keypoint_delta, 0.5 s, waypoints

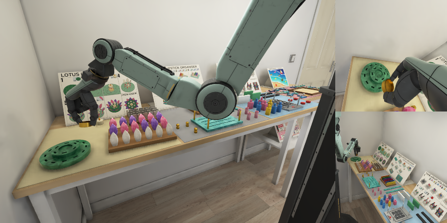R -300 225 515, 0 100 0, -97 0 25, 22, tips 20 28 148, 20 85 150, 8 54 75, -13 51 67. Base. Camera 357, -1 36 93, 100 2 0

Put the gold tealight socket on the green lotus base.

R501499500486500503515500496t501516497i502484497m500500501r500500500 B551500500
